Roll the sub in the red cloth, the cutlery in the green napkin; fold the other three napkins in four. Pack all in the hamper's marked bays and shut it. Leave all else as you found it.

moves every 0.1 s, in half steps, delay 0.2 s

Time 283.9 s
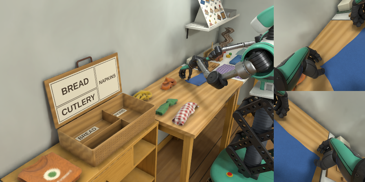C528 R634722766501600500422501563030t515524624i521569625m504569625r488569622l473572610e734650741 L592721727499600501557501418030t515476625i521430625m504431625r487430622l472428609e620675622

hold
hold
hold
R498480504 L494482500
R494460506 L490464503e484484503
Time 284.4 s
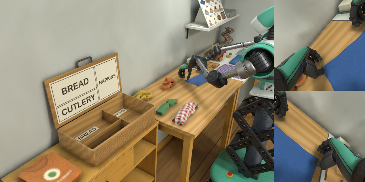C528 R634722766500600500422500563030t515524624i521569625m504569625r488569622l473572610e733650741 L592720727499600501557501418030t515476625i521430625m504431625r487430622l472428609e620675622

R493448509 L488452505
R492454507 L490458503
R494470506 L494472502
R498488502 L498488500
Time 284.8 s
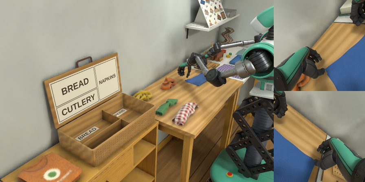C528 R632714768500600500422500563030t515524624i521569625m504569625r488569622l473572610e733648742 L589713728499600501557501418030t515476625i521430625m504431625r487430622l472428609e617672623

hold
hold
R497494488500486500500t500497500i500503500m500503500r500503500l500503500 L489492483t500502500i500498500m500498500r500498500l500498500
R494490478500472500500t500494500i500506500m500506500r500506500l500506500 L479484465500498500500t500508500i500493500m500492500r500493500l500492500
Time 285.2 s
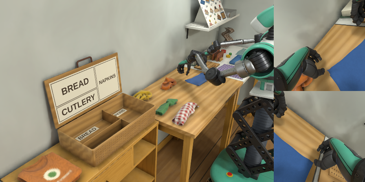C528 R632712768500600500422500563030t515524624i521569625m504569625r488569622l473572610e733647742 L589711728499600501557501418030t515476625i521430625m504431625r487430622l472428609e617671623

R490488473502464500500 L475480454500496498500t500510500i500491500m500490500r500491500l500490500
R490488471502464500500e502490502 L475480456500496498500m500493500
R488490469500464500500e496490502 L475482456498496500500
R488492469500464500500 L477484458498496500500
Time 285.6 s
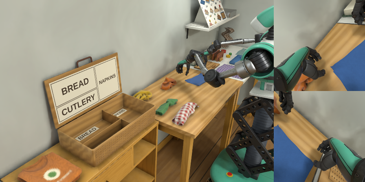C528 R630710763501600500410500544041t515519624i521575625m504575625r488575622l472578610e734646743 L584707720500600501559501419048t515485625i521422625m504421626r487421622l472418610e613673617

R485494465500464500500 L477484460498496498500
R485496463500464498500 L477486460498496498500
R483496463500464498500 L477486458
R483496461500464500500 L479488457500496500500
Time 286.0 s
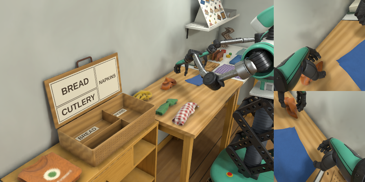C528 R628708757501600500402501522042t515518624i521575625m504575625r488575622l472578610e732646743 L580704713500600500561500421050t515486625i521421625m504421626r487421622l472418610e610674610

R481498457500462500500 L479488457500496500500
R479502453500462498500 L479490457500496500500
R474504450500464498500 L477490458498496500500
R470504444500464500500 L477490456500494500500
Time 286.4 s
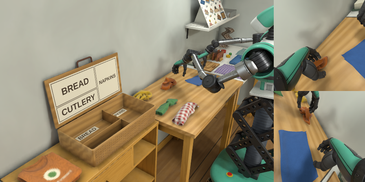C528 R623708747502600501400502491042t515518624i521575625m504575625r488575622l472578610e727647743 L575701703500600500563501423050t515486625i521421625m504421626r487421622l472418610e608676603

R470504442502462500500 L479490455
R470504440502462498500e454506495 L479492455500496498500
R470506442502464498500 L479492459498494498500
R470508446500464500500 L481494463498494500500
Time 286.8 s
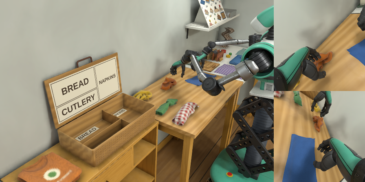C528 R617709737502600502405502468042t515518624i521575625m504575625r488575622l472578610e719649742 L570700694500600501566501425050t515486625i521421625m504421626r487421622l472418610e606676596

R475508454500462500500 L486494469500496500500
R477508460500464500500 L488496471500496500500e494496474
R481512465500474500500 L490498475
R484514471500482500500 L490498479
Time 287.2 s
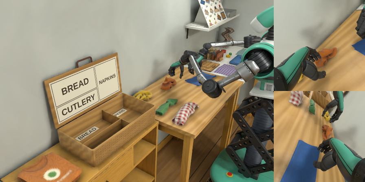C528 R611711727502600502417503444042t515518624i521575625m504575625r488575622l472578610e709652739 L567699687500600500568500427050t515486625i521421625m504421626r487421622l472418610e605677590

R488518477500486500500 L493500482
R488520479500488500500 L493500484
R491524481500488500500 L495500486
R491524487502488500500 L497498488
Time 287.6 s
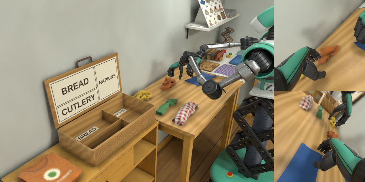C528 R608714721502600502426503433042t515518624i521575625m504575625r488575622l472578610e704654737 L565698683500600500569500428050t515486625i521421625m504421626r487421622l472418610e605676587

R495514492
R500504496500498500500 L500500498
hold
hold
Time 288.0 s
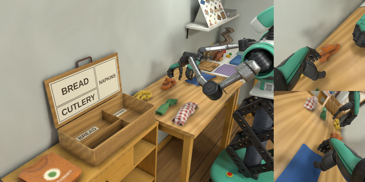C528 R606718719502600503430504428042t515518624i521575625m504575625r488575622l472578610e701656735 L564698681500600500569500428050t515486625i521421625m504421626r487421622l472418610e604676585

R500510500
R498520500
R498526500
R500524500
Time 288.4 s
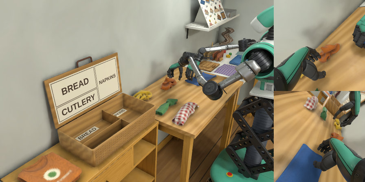C528 R607720718502600503430503428042t515518624i521575625m504575625r488575622l472578610e701657735 L564699681500600500569500428050t515486625i521421625m504421626r487421622l472418610e604676585

R502524500
R500522500
R500514500
hold
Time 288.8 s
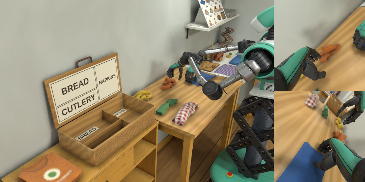C528 R606725719502600503430503428042t515518624i521575625m504575625r488575622l472578610e700659734 L564698681500600500569500428050t515486625i521421625m504421626r487421622l472418610e604676585

hold
R500502500498500502500
R500504502496500502500
R502504502498500502500
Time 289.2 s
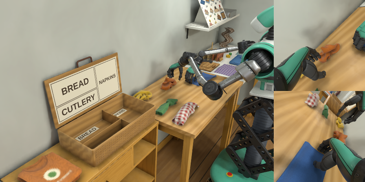C528 R606726718501600502430502428041t515518624i521574625m504575625r488575622l472578610e701659733 L564698681500600500569500428050t515486625i521421625m504421626r487421622l472418610e604676585

hold
hold
R500504500
Rt500503500i500498500m500498500r500496500l500499500
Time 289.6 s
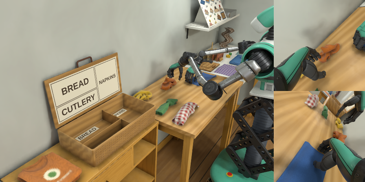C528 R606726719501600501430501428042t515518624i521575625m504575625r488575622l472578610e701660734 L564698681500600500569500428050t515486625i521421625m504421626r487421622l472418610e604676585

Rt500505500i500496500m500495500r500494500l500497500
Ri500496500r500494500
Rt500505500i500496500m500495500r500494500l500497500
Rt500504500i500496500m500495500r500494500l500497500
Rt500504500i500496500m500495500r500494500l500496500
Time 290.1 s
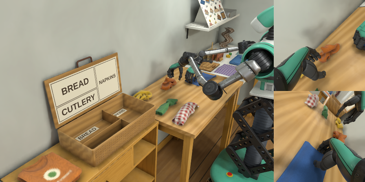C528 R606726719501600501430501428034t515521624i521570625m504570625r488568622l472575610e701660733 L564698681500600500569500428050t515486625i521421625m504421626r487421622l472418610e604676585

Rt500505500i500496500m500495500r500494500
Ri500496500m500495500r500494500l500496500
Rt500505500i500496500m500495500r500494499l500495500
Rt500506500i500496500m500495500r500494499l500495499
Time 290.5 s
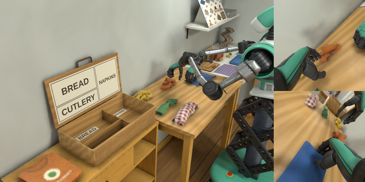C528 R606726719501600501430501428025t515524624i521565625m504563625r488560622l472570610e701660733 L564698681500600500569500428050t515486625i521421625m504421626r487421622l472418610e604676585

Rt500506500i500496500m500495500r500495500l500494499
Rt500506500i500495500m500495500r500496500l500494500
Rt500507500i500495500m500495500r500495500
Rt500507500i500495500m500495500r500495500l500495500
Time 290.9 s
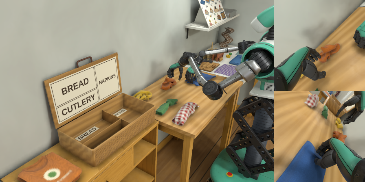C528 R606726719501600501430501428015t515529625i521560625m504557625r488554622l472563609e701660734 L564698681500600500569500428050t515486625i521421625m504421626r487421622l472418610e604676585

Rt501508499i500495500m500495500r500495500l500494500
Rt501508499i500494500m500494500l500495500
Rt501508499i500494499m500494499l501495500
Rt500506500i500494499m501495499l501494500
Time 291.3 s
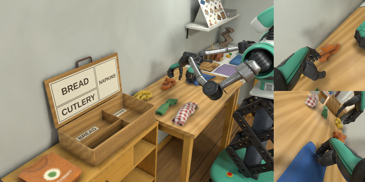C528 R606726719500600501430501428001t515536625i521554626m503551626r488548622l472556609e701660733 L564698681500600500569500428050t515486625i521421625m504421626r487421622l472418610e604676585

Rt500502500i500494499l500495500
Rt501504499m501497499l500496500
Rt501514496i499494498m500494498
Rt502522492i499492496m500492496
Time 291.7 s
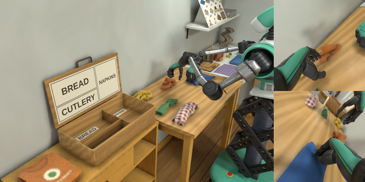C528 R606725718500600501430501428000t515535626i521550625m504550627r488547622l472550609e701660733 L564698681500600500569500428050t515486625i521421625m504421626r487421622l472418610e604676585

Rt503528489i499489495m501491495
Ri499488495
hold
hold
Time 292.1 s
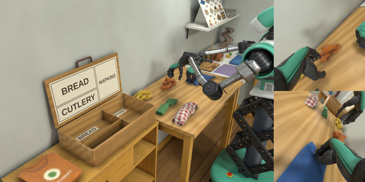C528 R606725719500600501430501428000t515537625i522551626m505550627r488547622l472549609e701660733 L564698681500600500569500428050t515486625i521421625m504421626r487421622l472418610e604676585

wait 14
R504492502e502490506
R506480504
R506470506
R506466504
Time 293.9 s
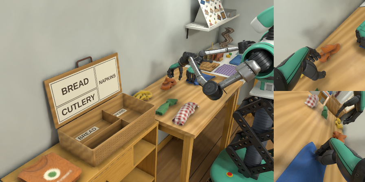C528 R607724719500600501430501428000t515537625i522550626m505550627r488547622l472549609e702658734 L564699681500600500569500428050t515486625i521421625m504421626r487421622l472418610e604676585

R504466504
R504470504
R504482504
hold
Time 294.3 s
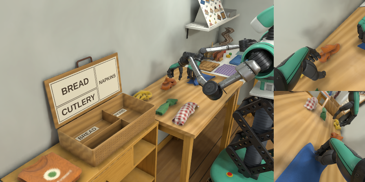C528 R608718720500600501430501428000t515537625i522550626m505550627r488547622l472549609e703656736 L564698681500600500569500428050t515486625i521421625m504421626r487421622l472418610e604676585

R500498500
hold
hold
hold
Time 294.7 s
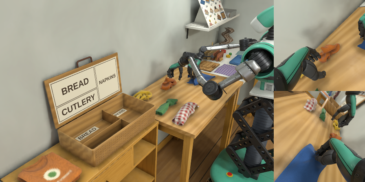C528 R608716720501600501430501428000t515537625i522550626m505550627r488547622l472549609e704655736 L564698681500600500569500428050t515486625i521421625m504421626r487421622l472418610e604676585

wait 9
R498510494500498500500
R495518488502498498500
R493524484504496498500
R491522485504496498500
R493524484504496498500
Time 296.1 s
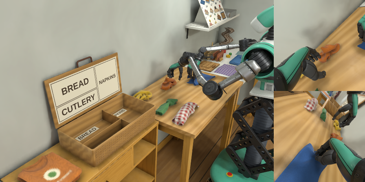C528 R607719718501600502431502428000t515537625i522550626m505550627r488547622l472549609e702656735 L564698681500600500569500428050t515486625i521421625m504421626r487421622l472418610e604676585

R493520486502498498500
R495514490
hold
R500500500502500500500
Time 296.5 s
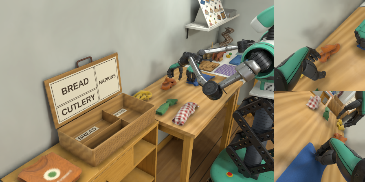C528 R606723716503600504433505426000t515537625i522550626m505550627r488547622l472549609e699658733 L564698681500600500569500428050t515486625i521421625m504421626r487421622l472418610e604676585

hold
hold
hold
Rt502525490i498488495
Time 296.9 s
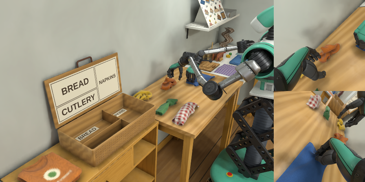C528 R605724716503600504433505426000t515537625i522550626m505550627r488547622l472549609e698658733 L564698681500600500569500428050t515486625i521421625m504421626r487421622l472418610e604676585

Rt501514494i499498498m499500498r499508501l498507501
Rt500493499i500515501m499514500r499520502l496520502
Rt500478500i500526500m500524500r499531501l500525501
Rt500474500i500522500m500525499r501520499l501520499
Rt500483500i500515499
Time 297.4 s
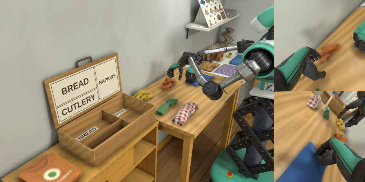C528 R605724716503600504433505426029t515525625i521570626m504569626r487573623l470571611e698658733 L564698681500600500569500428050t515486625i521421625m504421626r487421622l472418610e604676585

Rr501504499l502508498
Rt500499500
hold
Rl500501500
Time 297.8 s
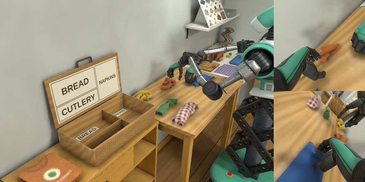C528 R605724716503600504433505426050t515514624i521579625m504579625r488579622l472581609e698658733 L564698681500600500569500428050t515486625i521421625m504421626r487421622l472418610e604676585

hold
hold
R500498502
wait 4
R500498502
hold
hold
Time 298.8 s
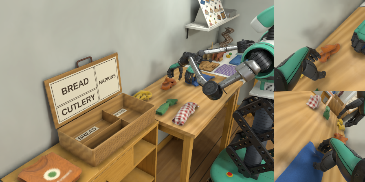C528 R605724716503600504433505426050t515514624i521580625m504579625r488579622l472582609e698658733 L564699681500600500569500428050t515486625i521421625m504421626r487421622l472418610e604676585

hold
R502498500
hold
R500498500
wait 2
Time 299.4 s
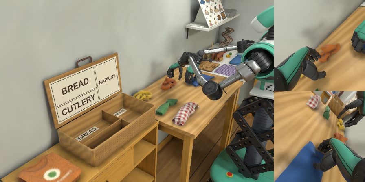C528 R605723716503600504433505426050t515514624i521580625m504579625r488579622l472582609e699658733 L564699681500600500569500428050t515486625i521421625m504421626r487421622l472418610e604676585

hold
R500506502498500500500
R500512504
R498514504
R498512504
R498508502
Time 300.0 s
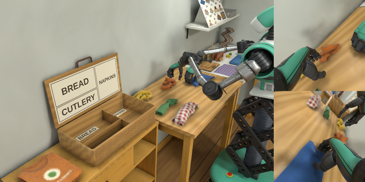C528 R605725717503600504433505426050t515514624i521580625m504579625r488579622l472582609e698659733 L564699681500600500569500428050t515486625i521421625m504421626r487421622l472418610e604676585

R500506502500500502500
hold
hold
R502504502t500503500i500497500m500497500r500497500l500497500
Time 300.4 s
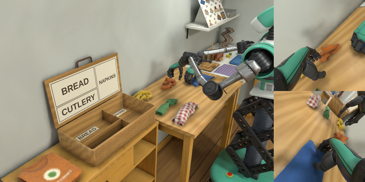C528 R605726717502600503433503426050t515514624i521579625m504579625r488579622l472582609e698659732 L564698681500600500569500428050t515486625i521421625m504421626r487421622l472418610e604676585

R504504504t500505500i500495500m500495500r500495500l500494500
Rt500505500m500495500r500495500
R504504506t500504500m500495500r500495500l500494500
R504504506t500504500i500495500m500495500r500495500l500494500
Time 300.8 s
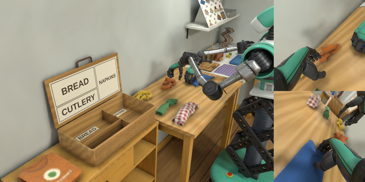C528 R605726717502600503433503426042t515518624i521577625m504575625r488575622l472577609e699659733 L564699681500600500569500428050t515486625i521421625m504421626r487421622l472418610e604676585

R506504506t500504500m500495500r500495500l500495500
R506504506t500504500i500495500m500495500r500495500l500495500
Rt500504500i500495500m500495500r500495500l500495500
R506504506t500504500i500495500m500495500r500494500l500495500
